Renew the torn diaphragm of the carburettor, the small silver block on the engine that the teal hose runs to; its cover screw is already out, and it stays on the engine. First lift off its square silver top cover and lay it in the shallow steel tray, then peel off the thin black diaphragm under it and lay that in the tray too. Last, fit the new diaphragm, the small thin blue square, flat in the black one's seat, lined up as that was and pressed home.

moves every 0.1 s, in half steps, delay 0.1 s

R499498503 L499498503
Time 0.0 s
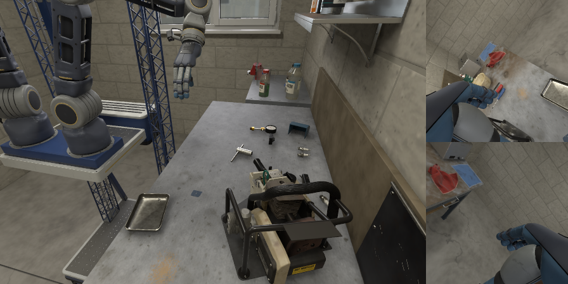C531 R357531350500600500474500404080t513490603i518589604m503590605r489590602e323479447 L481547401500600500526500596081t513510603i518411604m503411605r489410602e413483426

R499494503 L499494503
R499482503e500484500 L501484502e500484500
R499468503e500466500 L501468502e502466499
R499454503e500456500 L499454503e500456500
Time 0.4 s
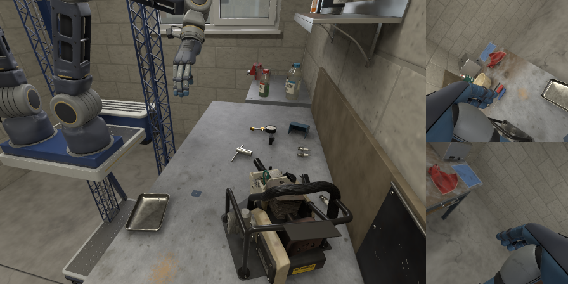C531 R357527350500600500474500404080t513490603i518589604m503590605r489590602e323476448 L481543401500600500526500596081t513510603i518411604m503411605r489410602e413480426

R499446503e500458500 L499446503e498456501
R501448502e500458500 L500446504e498458501
R501454502e500458500 L500454504e500458500
R499456503e500458500 L501458502e500458500
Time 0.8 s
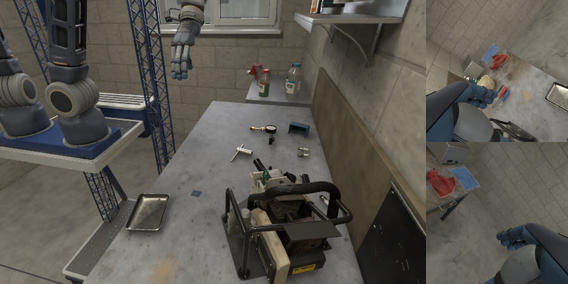C531 R357516350500600500474500404080t513490603i518589604m503590605r489590602e323467447 L481533401500600500526500596081t513510603i518411604m503411605r489410602e412471426

R499456503e500458500 L501458502e500458500
R501458504e500458500 L499458503e500458500
R501458504e500458500 L499458503e500458500
R499460503e500458500 L499460503e500458500
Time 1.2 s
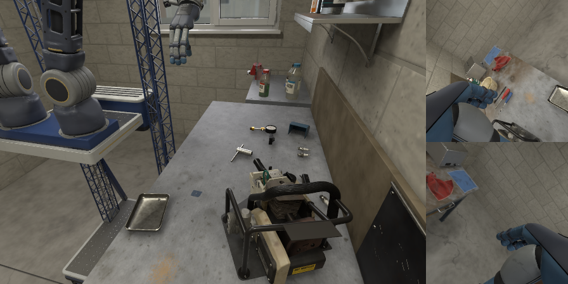C531 R357508350500600500474500404080t513490603i518589604m503590605r489590602e323460448 L481525401500600500526500596081t513510603i518411604m503411605r489410602e412464426

R499470503e500458500 L499470503e502460499
R499484503e500474500 L499484503e502474499
L501496502
hold
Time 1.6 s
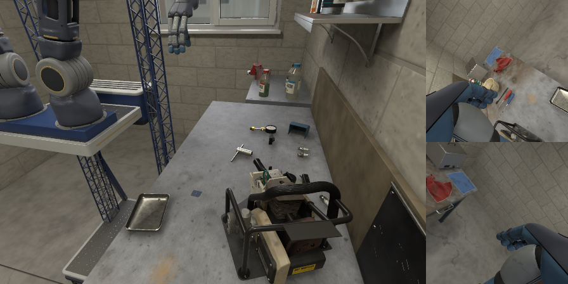C531 R357503350500600500474500404080t513490603i518589604m503590605r489590602e323452447 L481520401500600500526500596081t513510603i518411604m503411605r489410602e413456426

hold
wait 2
Lm500503500
Li498500500m500520498r500513501
Li496500500m501543483r500537494
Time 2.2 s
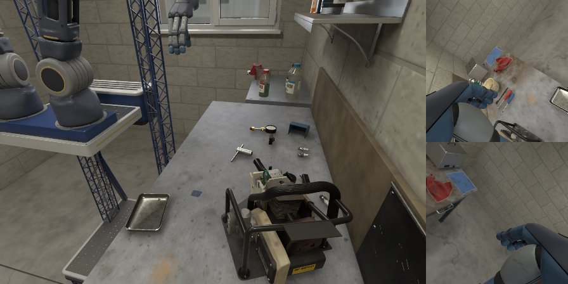C531 R357503350500600500474500404080t513490603i518589604m503590605r489590602e323452447 L481520401500600500526500596081t513510603i518411604m503413605r489410602e413456426

Li496500500m502546463r502552471
Li497500500m501529463r502540456
Lm501510478r502519464
Lr501504483
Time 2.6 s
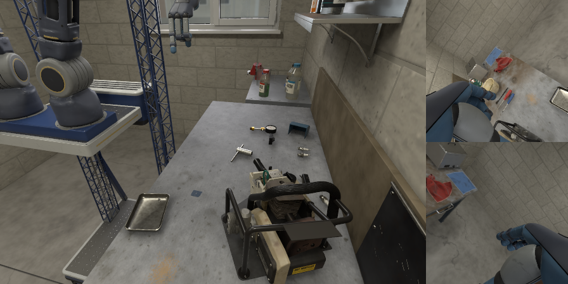C531 R357503350500600500474500404080t513490603i518589604m503590605r489590602e323452447 L481520401500600500526500596061t513510603i513411604m505462569r491466568e413456426

Lm500501495r500501494
Lt500497501i500503501m500501496r500499496
L510506498500496500500t500491500i500510499r500499497
L523518493498492501500t500489496i500511496
